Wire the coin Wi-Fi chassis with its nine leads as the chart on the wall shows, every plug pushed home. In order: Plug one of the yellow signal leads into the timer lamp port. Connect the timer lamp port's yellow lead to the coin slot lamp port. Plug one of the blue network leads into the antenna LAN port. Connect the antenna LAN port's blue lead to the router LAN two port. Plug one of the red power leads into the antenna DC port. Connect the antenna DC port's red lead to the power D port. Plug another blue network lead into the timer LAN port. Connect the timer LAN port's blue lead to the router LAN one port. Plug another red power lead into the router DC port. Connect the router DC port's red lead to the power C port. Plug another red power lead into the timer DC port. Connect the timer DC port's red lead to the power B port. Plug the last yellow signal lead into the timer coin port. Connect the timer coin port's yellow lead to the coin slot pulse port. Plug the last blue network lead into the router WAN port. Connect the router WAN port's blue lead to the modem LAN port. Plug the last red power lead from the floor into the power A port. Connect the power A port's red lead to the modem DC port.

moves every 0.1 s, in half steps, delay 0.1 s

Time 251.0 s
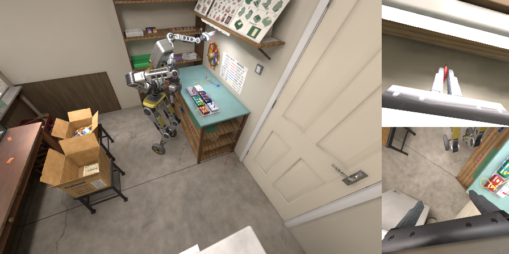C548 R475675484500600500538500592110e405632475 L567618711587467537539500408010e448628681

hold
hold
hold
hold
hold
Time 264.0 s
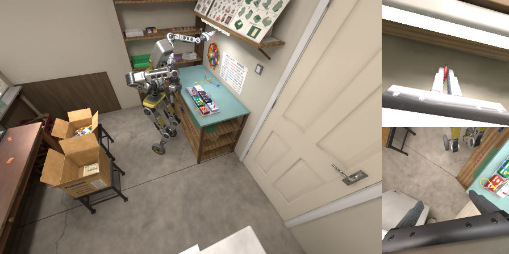C548 R475675484500600500538500592110e405632475 L567618711587467537539500408010e448628681

hold
L514502469500498500500e512494493
L528504438e526492490
L534506425e532496494
L532504426e533502503
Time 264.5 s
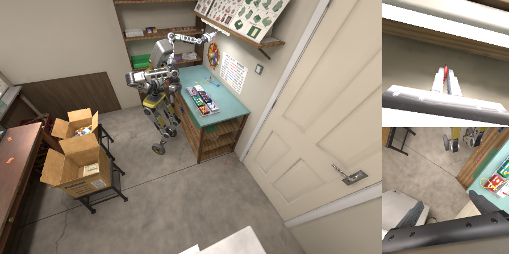C548 R475676484500600500538500592110e405632475 L571619702587467538540500408010e451627680

L530504427e536508506
L532504426500500500500e541512506
L532504426e547514506
L531504429e549516505
L531504429e555518503
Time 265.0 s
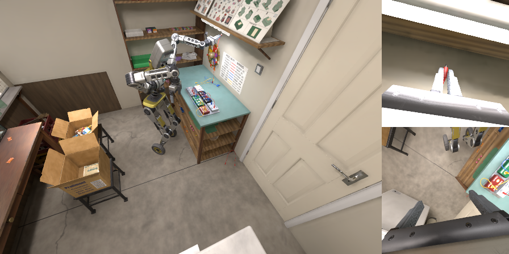C548 R476675484500600500538500592110e405632475 L580620682586468538541500409010e462629680

L533504428e557518498
L533502428e559516491
L531502429e558512483
L530504427e553504472
L528504432e550504469
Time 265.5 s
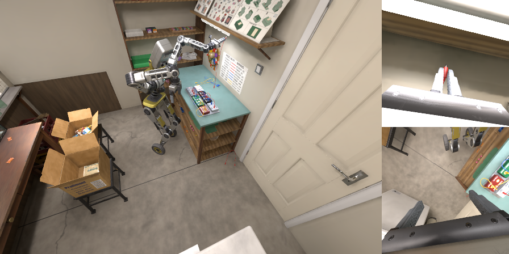C548 R475675484500600500538500592110e405632475 L589621662586468538541500409010e478633678

L518502457e532504482
Le511502496
hold
hold
hold
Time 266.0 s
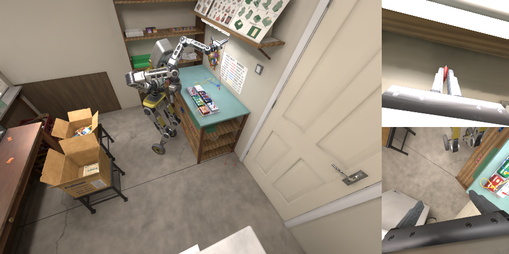C548 R475675484500600500538500592110e405632475 L592621655586467538540500409010e485633674

hold
hold
hold
hold
hold
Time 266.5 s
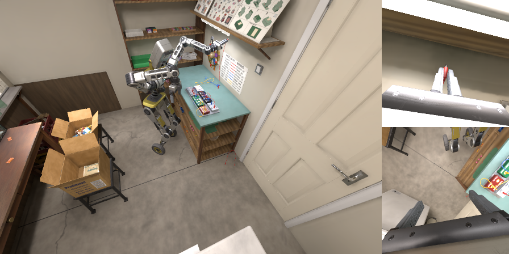C548 R475675484500600500538500592110e405632475 L592621655587467538540500409010e485633674

hold
hold
hold
hold
hold
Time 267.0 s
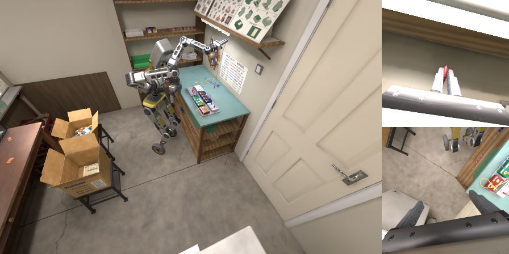C548 R475675484500600500538500592110e405632475 L592621655587467538540500409010e485633674

hold
hold
hold
hold
hold
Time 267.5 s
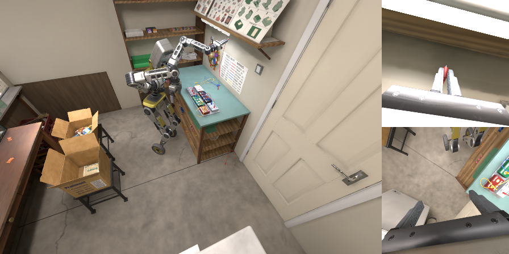C548 R475675484500600500538500592110e405632475 L592621655587467538540500409010e485633674

hold
hold
hold
hold
hold
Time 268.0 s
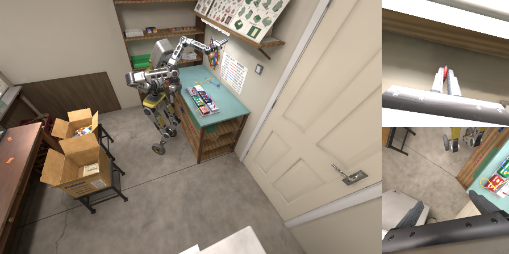C548 R475675484500600500538500592110e405632475 L592621655587467538540500409010e485633674

hold
hold
hold
hold
hold
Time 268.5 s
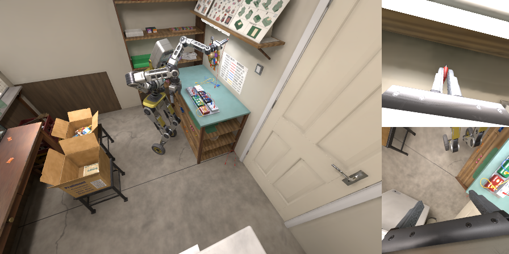C548 R475675484500600500538500592110e405632475 L592621655587467538540500409010e485633674

hold
hold
hold
hold
hold
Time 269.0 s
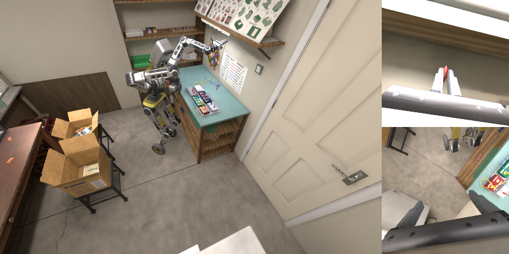C548 R475675484500600500538500592110e405632475 L592621655587467538540500409010e485633674

hold
hold
L489520493494490513500e506504498
L478542487486480525500e512502491
L470560483478476534500e518500485
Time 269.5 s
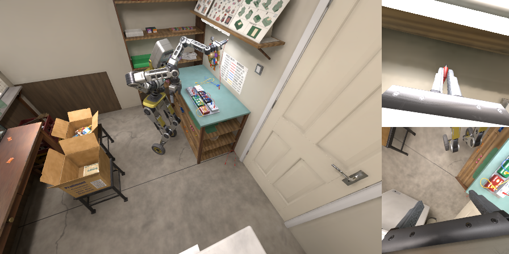C548 R475676484500600500538500592110e405632475 L590624654586474543545500411010e485634674

L464568479476472539500e525502480
L459574475471470543500e529500470
L452576469468470542500e527490458
L448576464466470540500e523488453
L447578460463468537500e526492454
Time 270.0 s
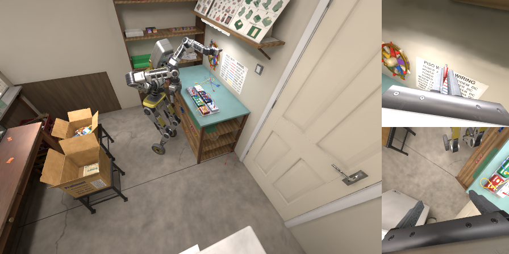C548 R476675484500600500538500592110e405632475 L579644647573519566567500426010e491633667

L445578456460468536500
L443578455458468535500
L442576453455470529500
L441576451455470527500e515508484
L441576449452468526500
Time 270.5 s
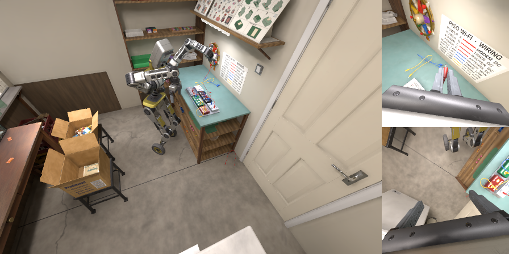C548 R475676484500600500538500592110e405632475 L563665634540565565586499449010e498633657

L440576448451468523500
L440576448449468519500
L440576448449468517500
L442576447447468513500
L446578447446468509500
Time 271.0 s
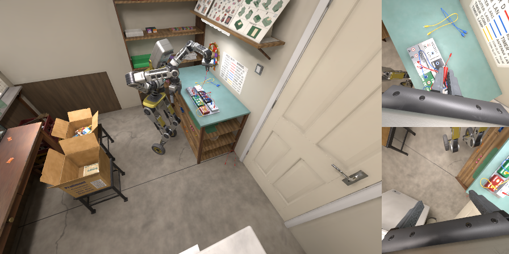C548 R475675484500600500538500592110e405632475 L544688618506595530598500480010e502640662

L447580449445470508500
L449584449446470503500
L451586450447468501500
L455588453446468499500
L461594459444468493500
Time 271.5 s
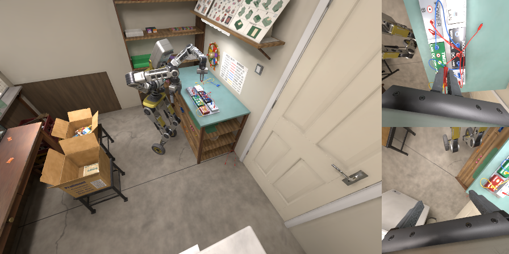C548 R475675484500600500538500592110e405632475 L530711605502598482600500509010e499656680

L470598464445468490500
L477604472449472489500
L487608481455474487500
L491604486464478488500
L492596490475484490500e494524507
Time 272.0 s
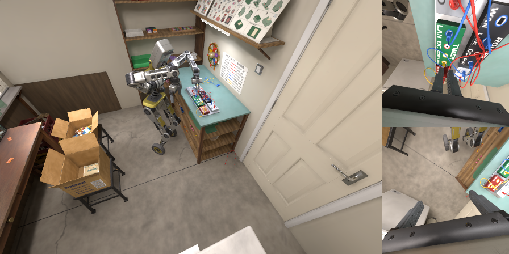C548 R475675484500600500538500592110e405632475 L525737598518583447594500533010e491675693

L495580493486492492500e519494487
L497560497494500496500e528482479
L496534500e522484483
L498512501e510490492
hold
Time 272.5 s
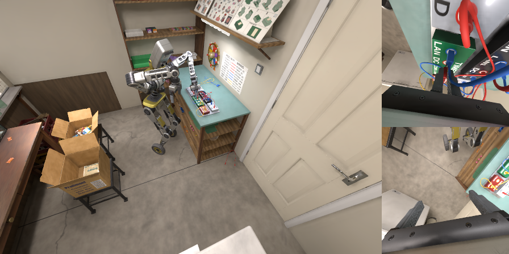C548 R476675484500600500538500592110e405632475 L524754597524577441593500538010e494676691

hold
hold
hold
hold
hold
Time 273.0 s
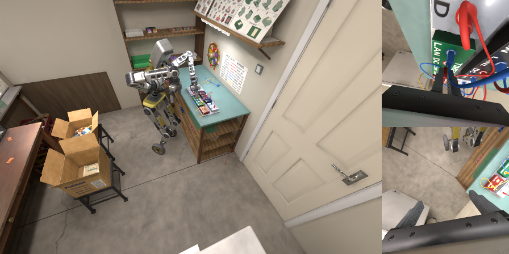C548 R475675484500600500538500592110e405632475 L524754597524577441593500538010e495675690

hold
hold
hold
hold
hold
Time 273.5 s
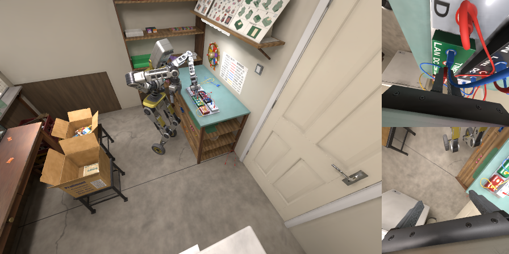C548 R475675484500600500538500592110e405632475 L524754597524577441593500538010e495675690

hold
hold
hold
hold
hold
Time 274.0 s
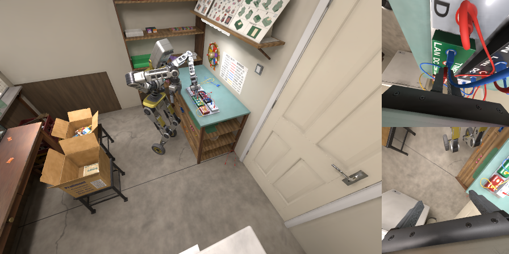C548 R475675484500600500538500592110e405632475 L524754597524577441593500538010e495675690

hold
hold
hold
hold
hold
hold
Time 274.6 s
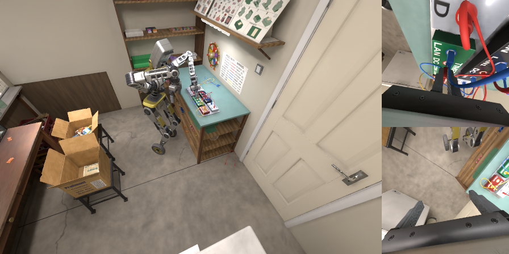C548 R475675484500600500538500592110e405632475 L524754597524577441593500538010e495675690

hold
hold
L500500500493500498500
L500500500489500498500
L499504503493500498500e493504505
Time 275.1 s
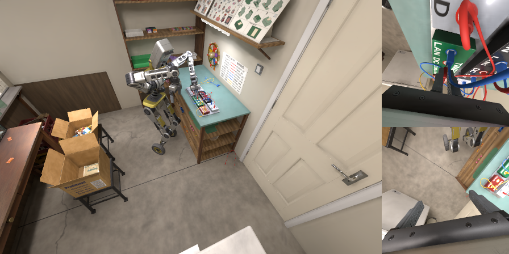C548 R475676484500600500538500592110e405632475 L524754597525575439593500538010e494676691

L500506500e504494499
L502508499e505502496
L500512500e507502495
L501516502e506504498
L501518502e509502495
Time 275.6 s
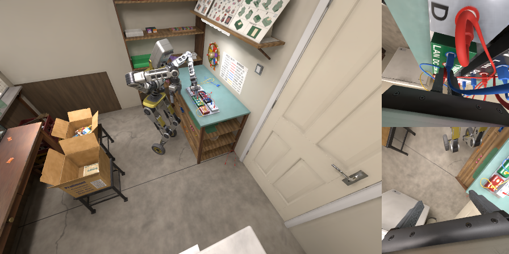C548 R475675484500600500538500592110e405632475 L524755597525573437593500537010e494677691

L499522503e512500491
L498526505e512502491
L498526507
hold
L496520508
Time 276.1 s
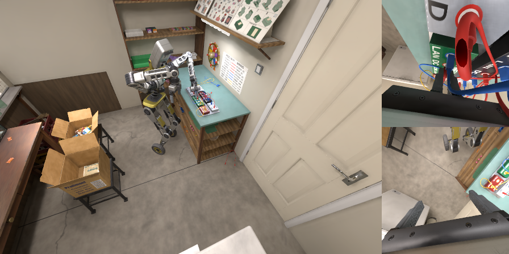C548 R475675484500600500538500592110e405632475 L524756597527571434593499537010e494678691

L496514508
Le511490490
hold
hold
hold
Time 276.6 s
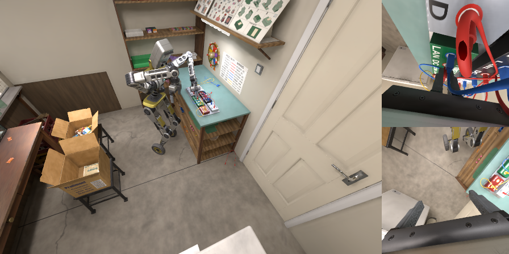C548 R475675484500600500538500592110e405632475 L524756597526572435593500537010e495677690

hold
hold
hold
L496516508
L498520507508498505500
L498524507511498507500
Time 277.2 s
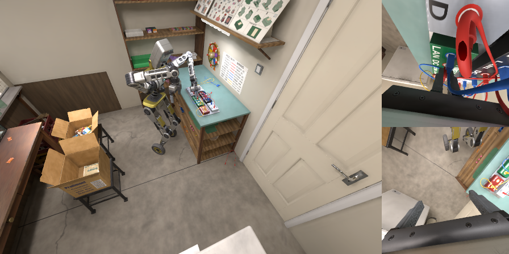C548 R475675484500600500538500592110e405632475 L524756597526572435593500537010e495677691

L498526507513500506500
L496528508511500507500
L497528510509498507500
hold
hold
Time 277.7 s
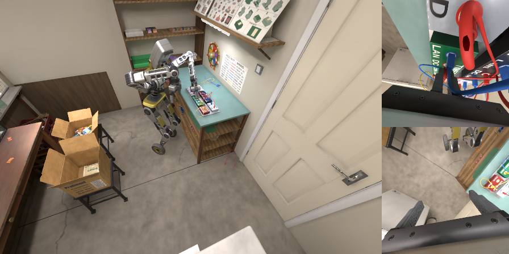C548 R475675484500600500538500592110e405632475 L524756596526573437593499537010e496675689

hold
hold
hold
L497526510506498504500
L495526510501498502500
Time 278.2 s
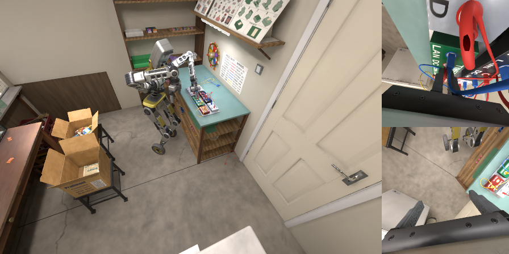C548 R475675484500600500538500592110e405632475 L524756596526573437593499537010e496675689

L496526512496498501500
L496524512494498502500
L496524512497498503500
hold
L496526512
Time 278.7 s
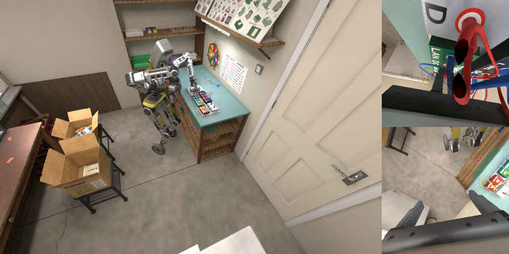C548 R475675484500600500538500592110e405632475 L524756596528566431593499537010e492681693

hold
hold
hold
hold
hold
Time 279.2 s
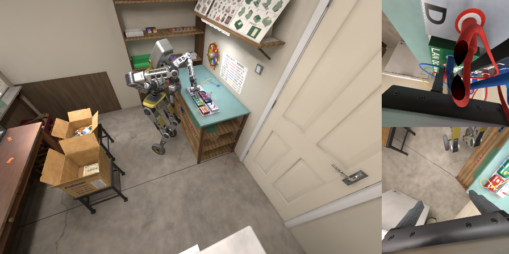C548 R475675484500600500538500592110e405632475 L524756596528566430593499537010e492681693

hold
L496526512511498507500
L495528510514498510500
L495528510516498509500
L497528510516498509500
hold
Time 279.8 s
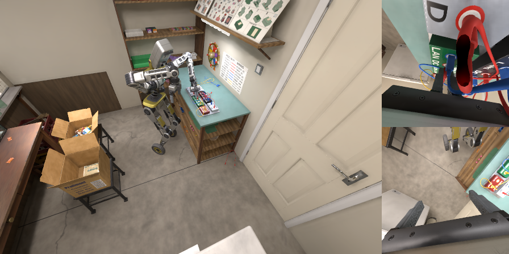C548 R475675484500600500538500592110e405632475 L524756596528569433593499537010e493679692

hold
hold
hold
hold
hold
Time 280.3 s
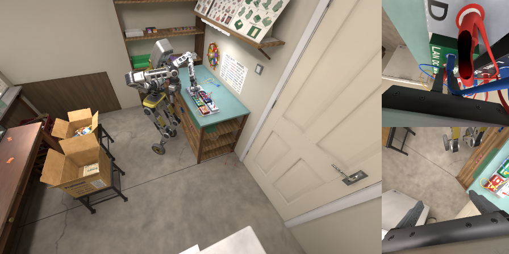C548 R475675484500600500538500592110e405632475 L524756596527570434593499537010e494678691

L495518510
L495510510
L497508510
hold
hold
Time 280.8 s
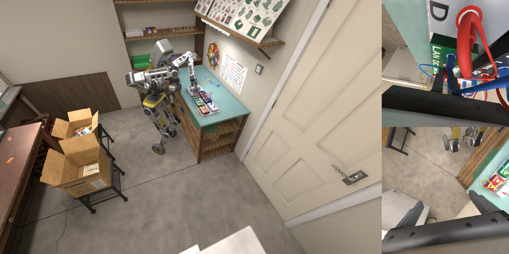C548 R475675484500600500538500592110e405632475 L524756597526572436593500538010e495677691

hold
hold
L500500500500500500500
hold
hold
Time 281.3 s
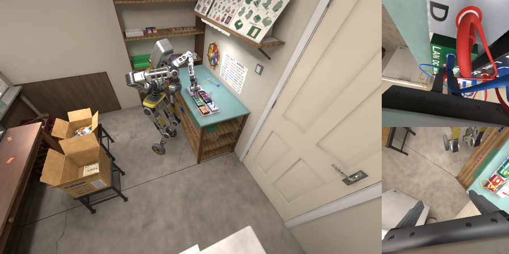C548 R476675484500600500538500592110e405632475 L524756597526572436593500538010e495676691

hold
L500500500500500500510
L500500500500500500506
hold
hold
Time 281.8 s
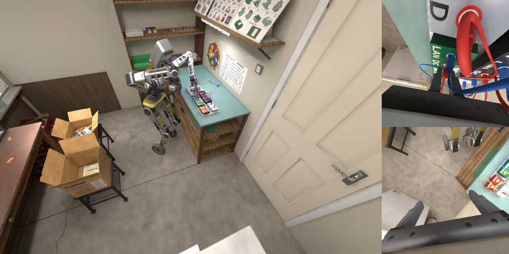C548 R475675484500600500538500592110e405632475 L524756597526572436593500538016e495676690

L500502500
L502506499503500501500
L503508497
hold
hold
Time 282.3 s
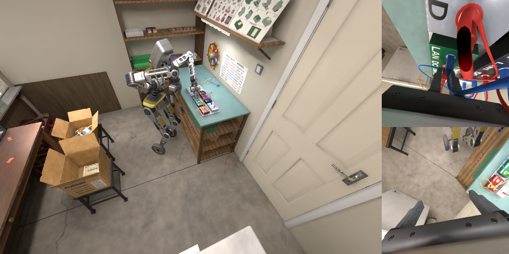C548 R476675484500600500538500592110e405632475 L525757596526573437593500538016e496676689

L500500500500500500483
hold
L500500500
hold
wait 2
L499512503
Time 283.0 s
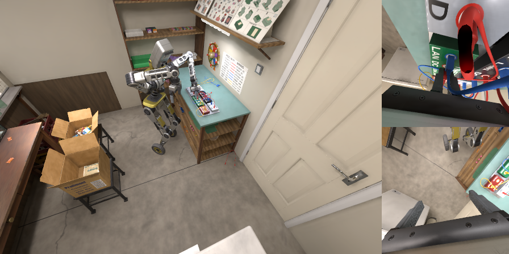C548 R475675484500600500538500592110e405632475 L525757596525573437593500538010e496676689

L500524504e507510495
L500532504e512510491
L498534507e513508489
L498534507
hold
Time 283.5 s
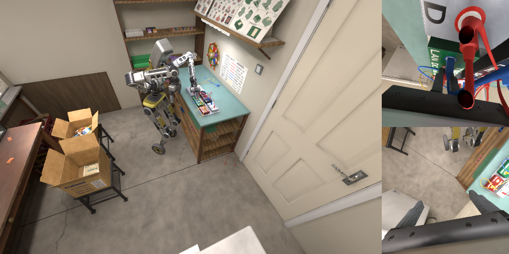C548 R475675484501600500538500592110e405632475 L525758596527570434593499537011e496678690

L498524507
L498518507
L496516508
hold
hold
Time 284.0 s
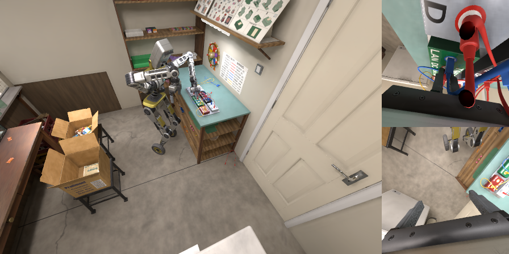C548 R475676484500600500538500592110e405632475 L525758596526571435593499537010e497677689

hold
L498514507506498504510
L498510505507498506506
L499502503511500507500
L499498503515502507500
